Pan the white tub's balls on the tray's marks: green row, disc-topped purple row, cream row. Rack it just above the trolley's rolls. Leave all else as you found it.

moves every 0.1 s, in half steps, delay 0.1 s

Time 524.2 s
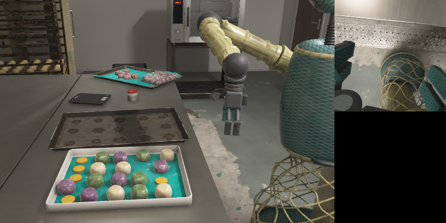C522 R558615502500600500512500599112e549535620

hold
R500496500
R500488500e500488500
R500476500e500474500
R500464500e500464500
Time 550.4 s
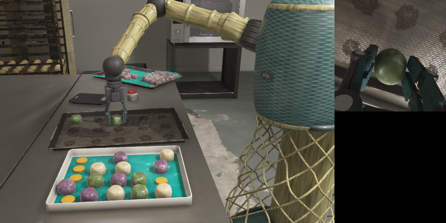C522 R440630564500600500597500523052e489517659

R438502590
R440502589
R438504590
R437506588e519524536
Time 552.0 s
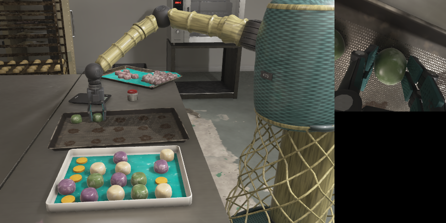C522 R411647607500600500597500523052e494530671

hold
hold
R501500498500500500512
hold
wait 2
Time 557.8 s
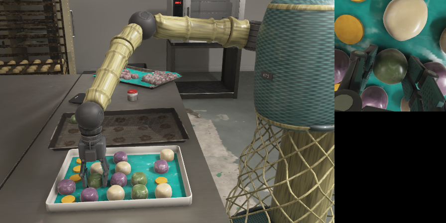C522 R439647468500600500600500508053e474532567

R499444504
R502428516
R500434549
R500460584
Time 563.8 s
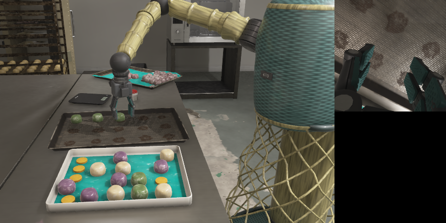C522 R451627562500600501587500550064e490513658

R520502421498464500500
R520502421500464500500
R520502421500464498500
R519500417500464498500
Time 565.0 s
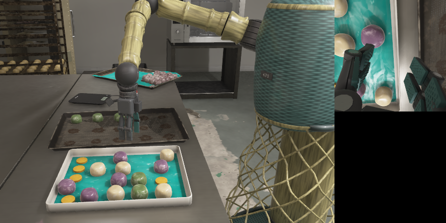C522 R464627513500600500521500598064e476511616

R511504446500464500500
R515502435500470500500
R522504414500482500500
R526506397500490500500
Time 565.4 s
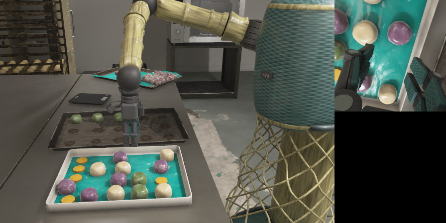C522 R468627500500600500497500600064e474513602

R526506390500492500500
R526510397500492500500
R525512407498492500500
R516518430498494500500
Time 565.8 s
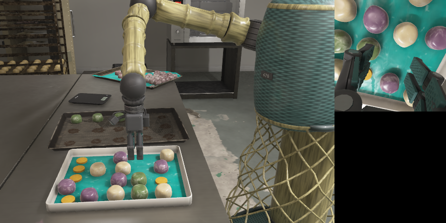C522 R473628480500600501491499600064e474515586

R509524461
R502522483
hold
hold
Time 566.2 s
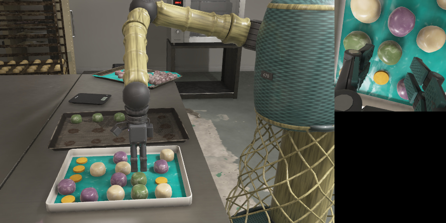C522 R476632470500600500489500599064e474519576

hold
hold
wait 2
R500504498
R500504498
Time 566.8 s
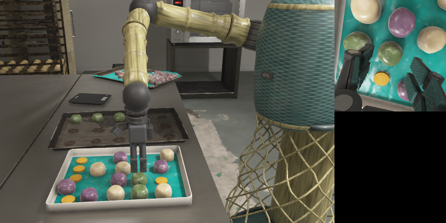C522 R476632470500600500489500599064e474519576

hold
hold
R498512499500500500497
R498524499
R498542500
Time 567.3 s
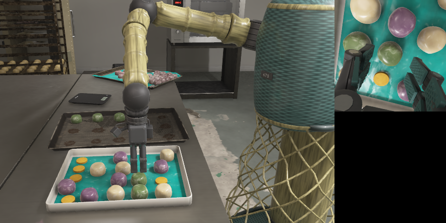C522 R476634470500600500489500599061e474520576

R498554499
R498552499
R498544499
R498530499
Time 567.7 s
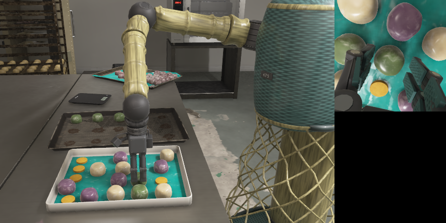C522 R475644470500600500489500599061e473526573

R500520498
R500512498
hold
hold
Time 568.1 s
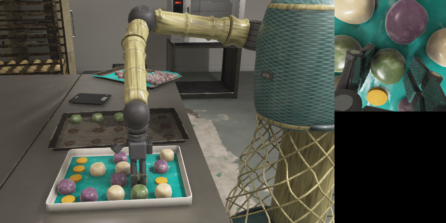C522 R475648470500600500489500599061e473527573

R500502498500500500488
hold
hold
R500502498
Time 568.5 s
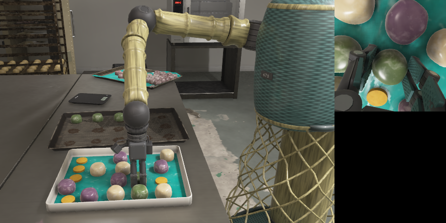C522 R475647470500600500489500599053e473527573

hold
hold
R500490498
R500474498
R499448502
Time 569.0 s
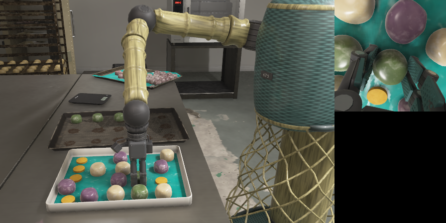C522 R475645471500600500489500599053e473526574

R499430513
R496436544
R496458577
R495478596
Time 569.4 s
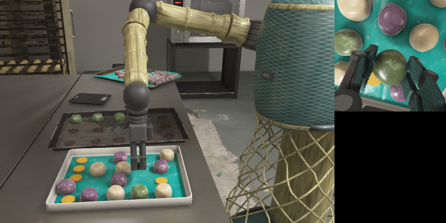C522 R475633477499600500489500599053e474518580

R492490603
R495498604
R495498606
R495500606
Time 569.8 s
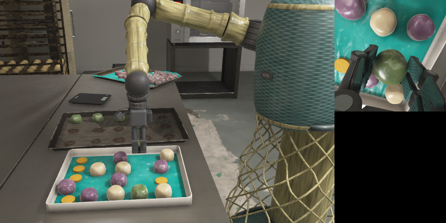C522 R474630503500600499489501599053e474513608

R495500604
R495502604
R493500605
R495500604
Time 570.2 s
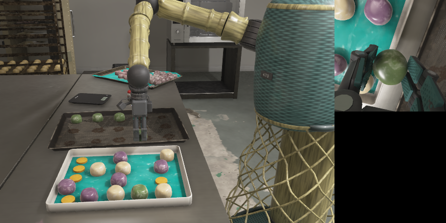C522 R473630526500600499489501599053e478512630

R495502606
R495502606
R495500604e545516606
R495502604e549522605
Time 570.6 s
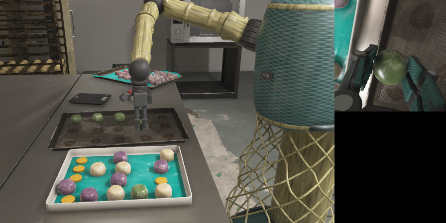C522 R472630550500600499489501599053e487514654

R495502604e555526604
R493502605e561528604
R495502604e566534601
R495502604e572540598
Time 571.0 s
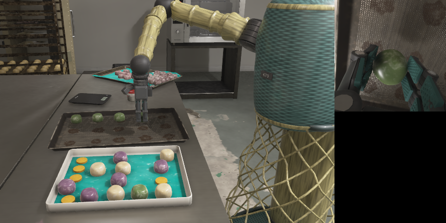C522 R471630573500600499489501599053e500521677

R495504604e577550594
R493504605e586558596
R493504605e590570589
R493508605
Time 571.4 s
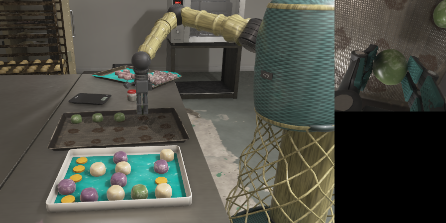C522 R470630593500600499489501599053e514529693

R494512600
R496536583
R496562559504500499500
R495566530
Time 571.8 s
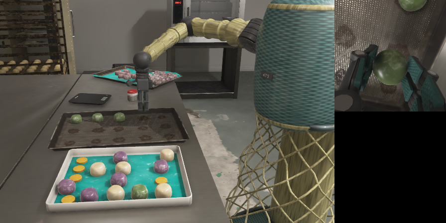C522 R469638614500600499489501599053e533547709

R496556509
R498538500
R500522498
R500510498
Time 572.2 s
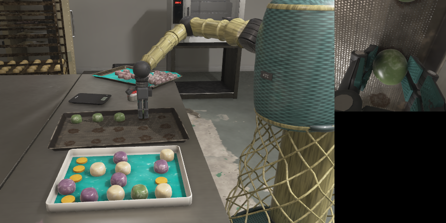C522 R469647615500600501489500599053e531546708

hold
hold
R499500496
R499500496500500500512
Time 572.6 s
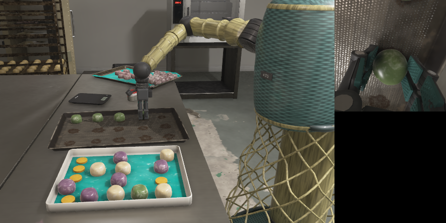C522 R469647615500600500489500599053e531546708

hold
hold
hold
R500498498
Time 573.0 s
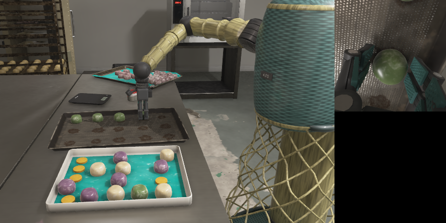C522 R469647615500600500489500599065e531546708

R500488498
R499472496
R501446494
R500426484
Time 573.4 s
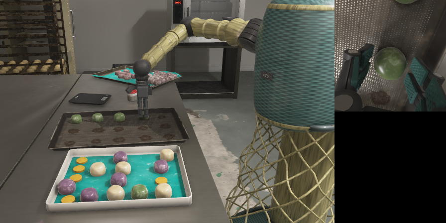C522 R469641615500600500489500599065e533547709

R500426457
R503440427
R501464403
R502486390
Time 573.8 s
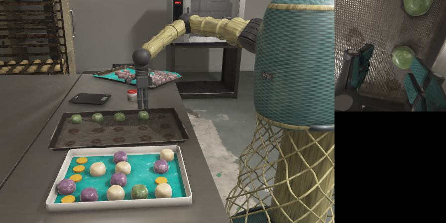C522 R469628601500600500489500599065e524537702

R505496387e407424414
R505498387
R505500387
R503500388
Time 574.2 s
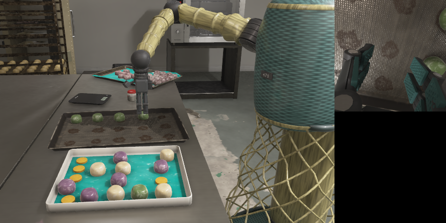C522 R471627578500600501489499599065e504521681

R505500387498502500500
R505500387
R503500388
R503502386e447486396
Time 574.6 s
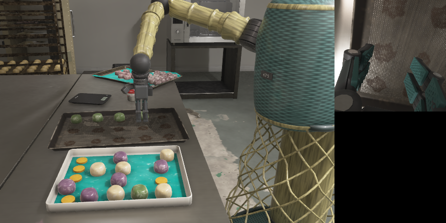C522 R472627554500600501490499599065e489513658

R503502386
R503502388
R503502388498502500500
R503502386
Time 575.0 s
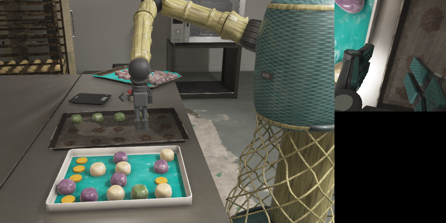C522 R473627530500600501490499600065e480510634

R503502388
R503502388
R503502388500502500500
R503502388
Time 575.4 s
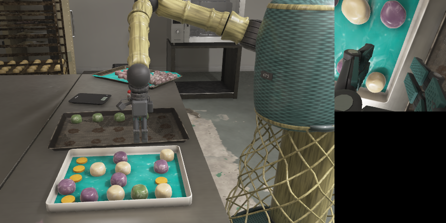C522 R474627506500600501491499600065e475510610

R505504387
R503504388
R504504390
R504506390
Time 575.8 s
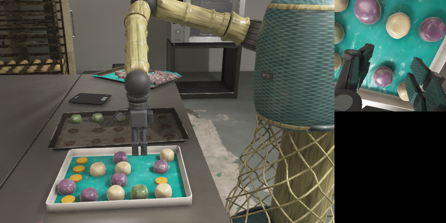C522 R476627482500600501491499600065e474512587

R503506388498502500500
R504508390
R504510398
R503516411
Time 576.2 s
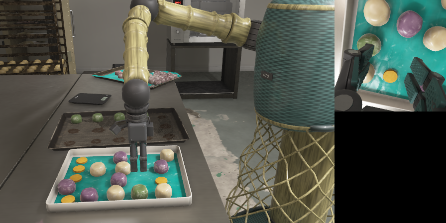C522 R477629459501600501492499600065e477517566

R500522442
R498524474
R496516493
hold
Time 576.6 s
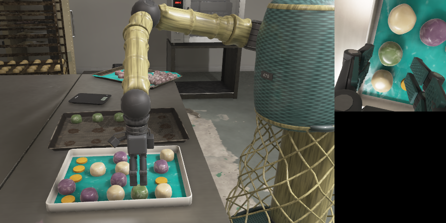C522 R477632451500600500492500600065e478521559

hold
hold
R500512498
R500524500
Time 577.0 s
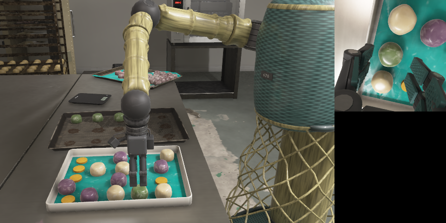C522 R477633451500600500492500600065e478522559

R500542500
R500554500
R500554500
R500544498
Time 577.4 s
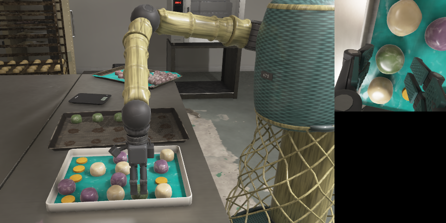C522 R477643452500600500492500600065e477528557

R500532498
R500520498
R500512498
hold
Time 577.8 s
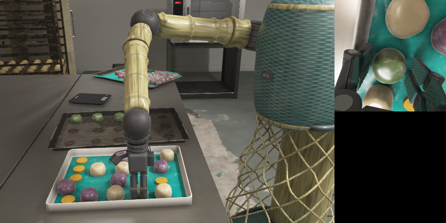C522 R478647452500600500492500600065e477530556

hold
R500502498500500500484
hold
hold
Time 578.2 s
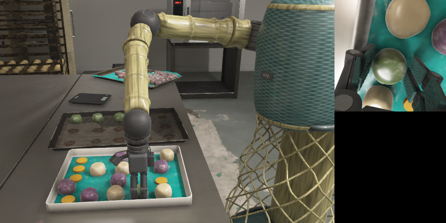C522 R478647452500600500492500600054e477530556

hold
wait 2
R500490498
R498474499
R499448502
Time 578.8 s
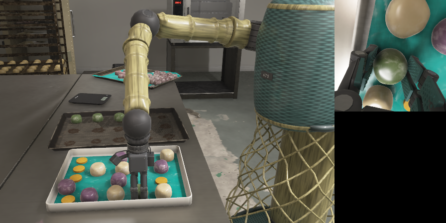C522 R478646452500600500492500600053e477529557

R501430512
R504436542
R507456577
R507478597
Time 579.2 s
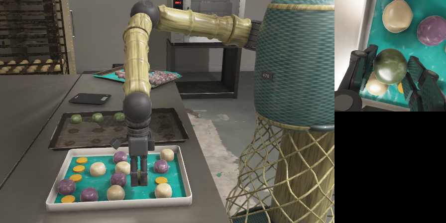C522 R478633459500600500492500600053e476519568

R507490603
R509498605
R511500604
R509500605
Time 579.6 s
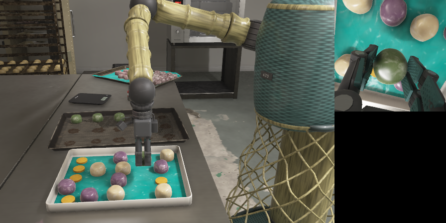C522 R480630481500600499492501600053e474513589

R507500605
R507502605
R509502605
R511502604
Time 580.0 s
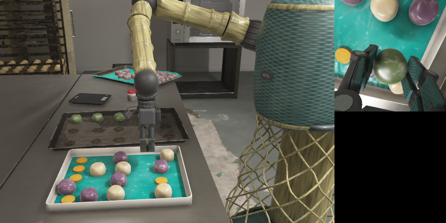C522 R482630504500600499492501600053e475510610

R509502605
R509502605
R507502605
R510502607
